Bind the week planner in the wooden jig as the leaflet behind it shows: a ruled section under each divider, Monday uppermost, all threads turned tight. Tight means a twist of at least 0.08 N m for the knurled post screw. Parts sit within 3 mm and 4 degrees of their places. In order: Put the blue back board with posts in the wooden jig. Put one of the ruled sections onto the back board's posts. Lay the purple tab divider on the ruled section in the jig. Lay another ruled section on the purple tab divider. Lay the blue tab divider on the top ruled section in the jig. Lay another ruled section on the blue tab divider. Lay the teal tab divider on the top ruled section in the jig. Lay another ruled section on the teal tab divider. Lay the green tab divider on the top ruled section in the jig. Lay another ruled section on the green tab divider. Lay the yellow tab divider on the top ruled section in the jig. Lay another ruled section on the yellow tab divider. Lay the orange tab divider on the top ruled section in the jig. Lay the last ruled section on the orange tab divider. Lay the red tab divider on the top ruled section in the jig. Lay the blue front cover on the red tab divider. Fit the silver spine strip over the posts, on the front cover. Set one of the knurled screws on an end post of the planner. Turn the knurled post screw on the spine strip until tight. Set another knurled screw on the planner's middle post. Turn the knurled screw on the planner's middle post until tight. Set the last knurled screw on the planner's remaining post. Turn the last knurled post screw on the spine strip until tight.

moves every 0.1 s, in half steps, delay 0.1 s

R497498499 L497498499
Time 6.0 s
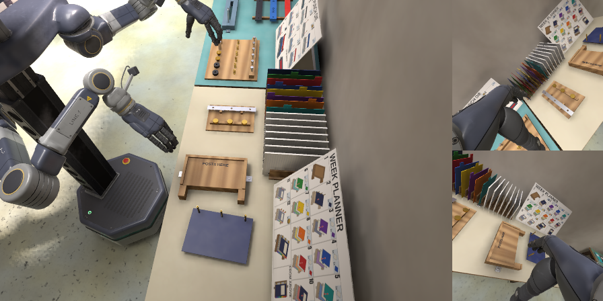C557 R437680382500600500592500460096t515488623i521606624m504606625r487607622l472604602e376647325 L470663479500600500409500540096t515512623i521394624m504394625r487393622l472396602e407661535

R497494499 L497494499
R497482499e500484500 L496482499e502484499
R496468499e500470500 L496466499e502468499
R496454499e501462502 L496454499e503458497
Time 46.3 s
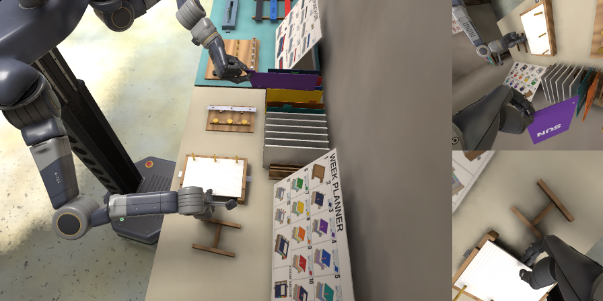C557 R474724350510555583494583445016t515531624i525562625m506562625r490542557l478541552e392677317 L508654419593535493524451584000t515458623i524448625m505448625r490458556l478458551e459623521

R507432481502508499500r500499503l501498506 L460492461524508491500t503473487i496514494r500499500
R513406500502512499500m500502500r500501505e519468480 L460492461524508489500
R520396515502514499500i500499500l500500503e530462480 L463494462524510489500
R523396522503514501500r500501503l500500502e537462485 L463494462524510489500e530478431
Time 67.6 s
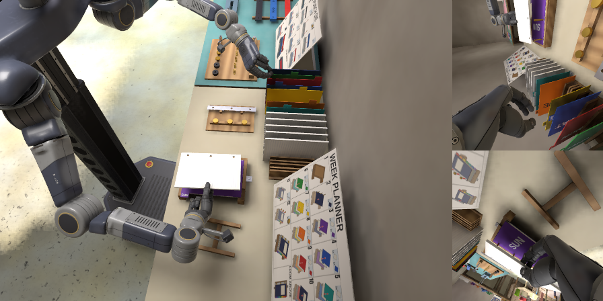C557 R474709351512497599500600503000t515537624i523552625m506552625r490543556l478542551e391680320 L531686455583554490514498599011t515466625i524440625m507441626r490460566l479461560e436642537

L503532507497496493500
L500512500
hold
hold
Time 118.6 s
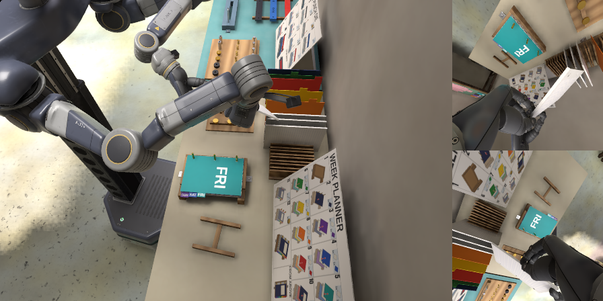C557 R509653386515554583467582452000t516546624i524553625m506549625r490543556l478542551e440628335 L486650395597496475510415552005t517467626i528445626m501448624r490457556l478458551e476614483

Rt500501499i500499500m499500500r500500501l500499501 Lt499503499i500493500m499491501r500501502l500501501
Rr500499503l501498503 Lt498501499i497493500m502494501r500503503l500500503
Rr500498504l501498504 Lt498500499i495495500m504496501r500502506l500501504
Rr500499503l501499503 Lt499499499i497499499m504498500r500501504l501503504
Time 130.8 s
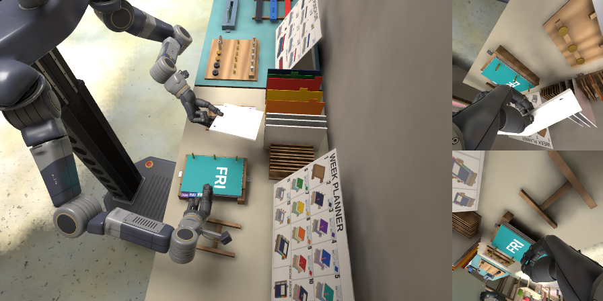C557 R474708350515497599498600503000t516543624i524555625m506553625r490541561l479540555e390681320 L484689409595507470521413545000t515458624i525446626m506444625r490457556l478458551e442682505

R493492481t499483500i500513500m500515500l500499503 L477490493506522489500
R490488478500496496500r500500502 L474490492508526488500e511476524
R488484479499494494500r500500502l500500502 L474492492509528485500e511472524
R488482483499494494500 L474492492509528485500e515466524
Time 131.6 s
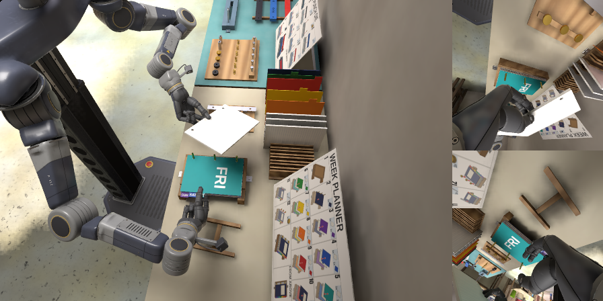C557 R470702342508498600505600501032t515523624i524570625m506570626r490540566l479539560e390678317 L474686404577496437517405526000t515458624i525446626m506444625r490457556l478458551e447670515

R486478498499492494500 L479494492509528487500e521456512
R487476500498494492500 L478494490509528487500e524456509
R488476499498494492500 L480496489509528485500e526454504
R488476499498492492500 L480496489509528485500
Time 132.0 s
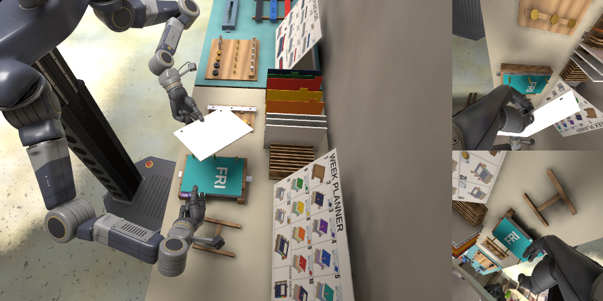C557 R467698341503499600510599501032t515523624i524570625m506570626r490540566l479539560e388677315 L469685401562494421511402517000t515458624i525446626m506444625r490457556l478458551e452661518

R487476501499492494500 L480496489509528485500
R486476504499492494500 L480496489507526486500
R487474506498494492500e494490492 L482496489507526486500
R487474506498494492500e492488488 L482496489509528485500
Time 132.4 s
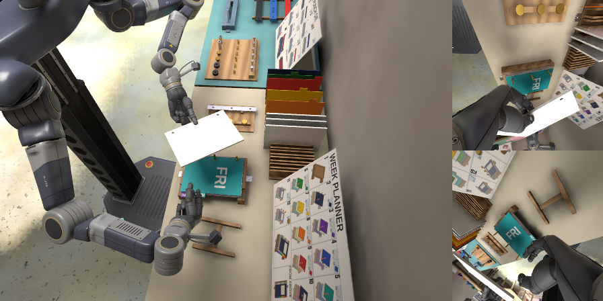C557 R465693341497500600516599501032t515523624i524570625m506570626r490540566l479539560e387676314 L465684398544493410503400509000t515458624i525446626m506444625r490457556l478458551e457651518

R488474508499494494500e494486487 L482498490509528485500
R489474509499494494500e494482483 L482498489509528487500
R489474509497494495500e492478482 L482496489509528487500
R490476511498494496500e493482485 L484496490508526488500
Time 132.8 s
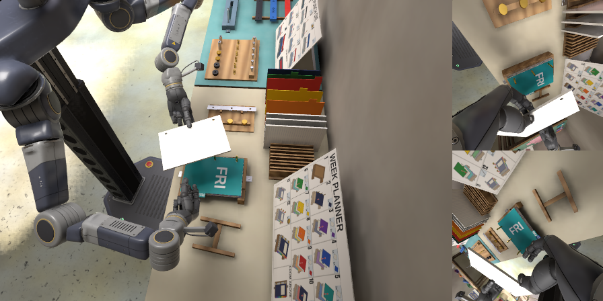C557 R462687343493501600521598500032t515523624i524570625m506570626r490540566l479539560e385673312 L460684395523497403494400502000t515458624i525446626m506444625r490457556l478458551e463638514

R492478512e495486489 L485498491506522489500
R494484511501498497500e497492493 L489498494505516491500
L492498497502510495500
R497496503
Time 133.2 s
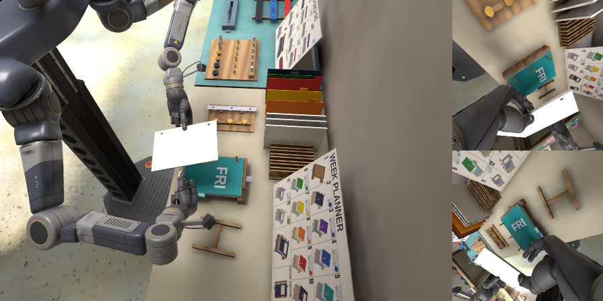C557 R461683345490501600523597501032t515523624i524570625m506570626r490540566l479539560e384670309 L457684392508500400487401499000t515458624i525446626m506444625r490457556l478458551e467628510

hold
R499498503
hold
Li495515493
hold
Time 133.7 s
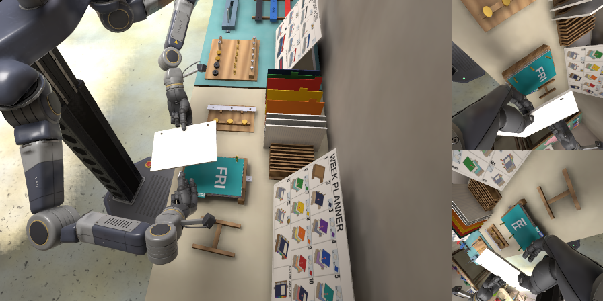C557 R461683345490501600523597501032t515523624i524570625m506570626r490540566l479539560e384670309 L457684392507500400486401499000t515458624i525446626m506444625r490457556l478458551e468627509

hold
hold
hold
R497500503
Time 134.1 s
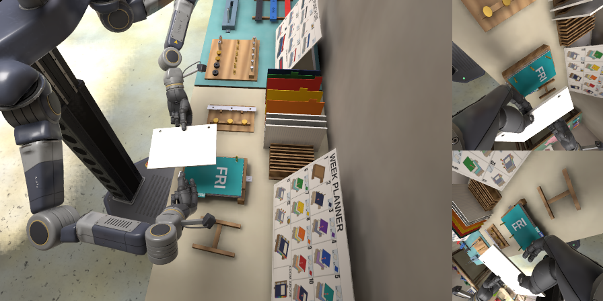C557 R461683345490501600523597501032t515523624i524570625m506570626r490540566l479539560e384670309 L457684392507500400486401499000t515458624i521445626m506445624r490457556l478458551e467627509

hold
hold
hold
R493500510500504504500
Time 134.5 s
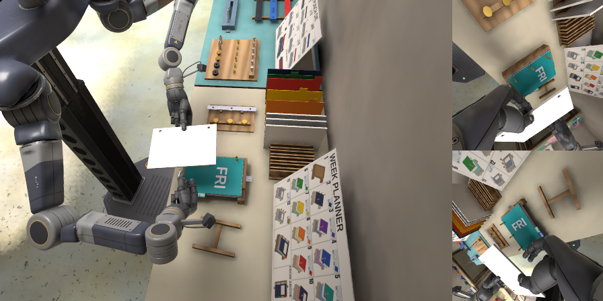C557 R461683345490501600523597501032t515523624i524570625m506570626r490540566l479539560e383671309 L457684392507500400486401499000t515458624i521445626m506445624r490457556l478458551e467627509

R487502519502506508500t500504500i500496500m500495500
R480506533504510514500i500495500
R475508542505514520500t500504500i500495500m500494500
R479506545503512516500t500504500i500496500
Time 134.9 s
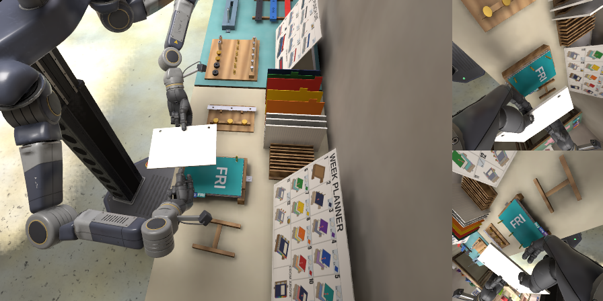C557 R458684350496499600514599502024t515527624i524566625m506566626r490540566l479539560e381673310 L457684392507500400486401499000t515458624i521445626m506445624r490457556l478458551e467627509

R488502541502506510500i500495500m500494500
R495500533t500503500i500495500m500494500
R497500523t500503500i500495500m500494500 Lt503474488i499517493m500511494
R499500512t500504500i500495500m500494500
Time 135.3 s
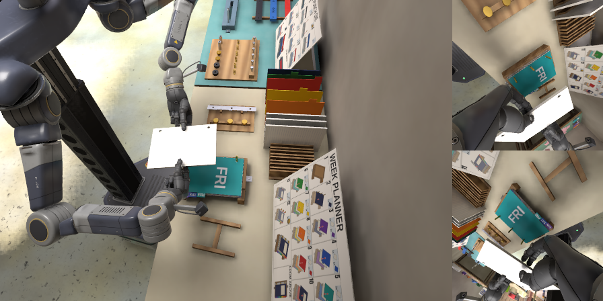C557 R457685358501497600508600503014t515530624i524560625m506559626r490540566l479539560e377677314 L457684392507500400486401499000t515458624i521445626m506445624r490457556l478458551e468627509

R498498505t500504500i500495500m500494500
Rt500504501i500494500m500494500
Rt500504500i500494500
Rt500501500i500498500m500498499
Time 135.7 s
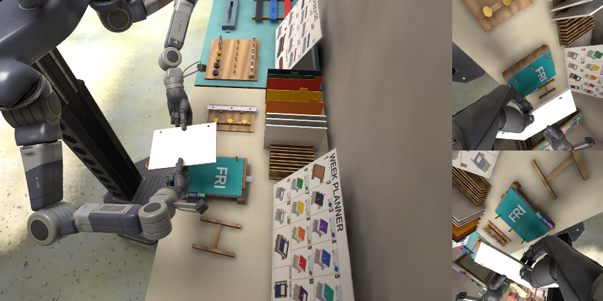C557 R457685359501497600508600503004t515534625i524554626m506553626r490540566l479539560e377678314 L457684392507500400486401499000t515458624i522445626m508445624r490457556l478458551e467627509

Rt501508497i499497498m500495497r500500499l500500499
Rt501516494i498494497m499492495r500500497l500500497
Rt502521492i498492496m499490494l501500497
Rt502519492m499490494r500500497
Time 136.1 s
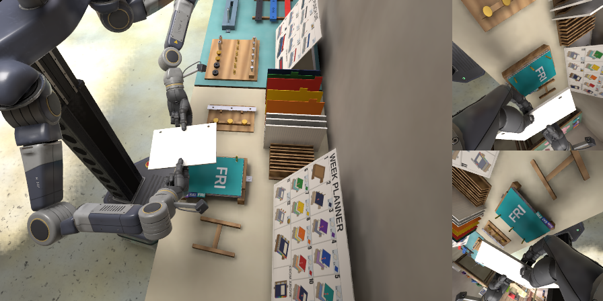C557 R457685359501497600508600503000t515536624i524552625m506552626r490540564l479539558e377678314 L457684392507500400486401499000t515458624i522445626m508445624r490457556l478458551e468627509

Rt502519492i498491496m499489494r500500497l501501497
Rt502519493
Ri497492497r499500497l500500498 Li498515493m498512494
Rr499500497l500500498 Lt502480492i499512495m498509496
Lt501493498i500504499m499503499
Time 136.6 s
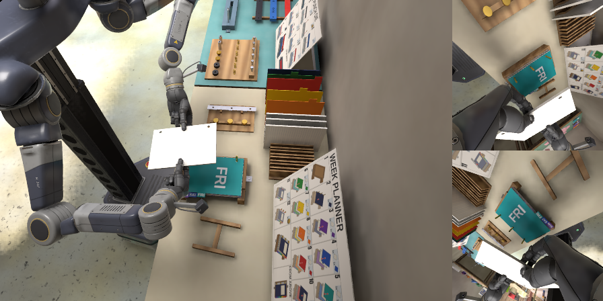C557 R457685359501497600508600503000t515537624i524551625m505552625r490540560l479540555e377678314 L457684392507500400486401499000t515458624i522445626m508445624r490457556l478458551e468627509

Rr500501498l500501498 Lt500501500i499499500m500499500
Lt500502500i499498500m501498500
Lt499503500i499497500m501497500
Rr500501499l500501499 Lt500503500i499496500m501496500
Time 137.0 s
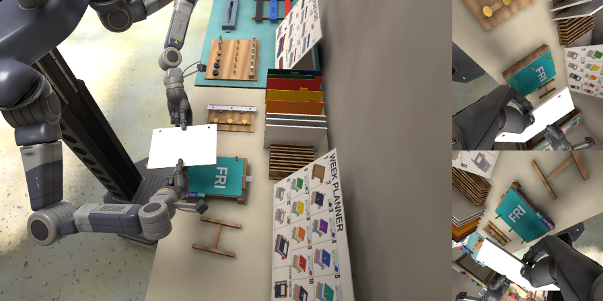C557 R457685359501497600508600503000t515537624i523552625m505552625r490541558l479541552e377678314 L457684392507500400486401499002t515461625i523443626m507444625r490457556l478458551e467627509

Lt500510499i500491499m500491500r500502504l500501504
Lt500509500i501492499r500501504l500501503
Rm501490495r500501499 L498500501i502494499m499497501r500502507l501502506
Li501500500m499500501l501500503
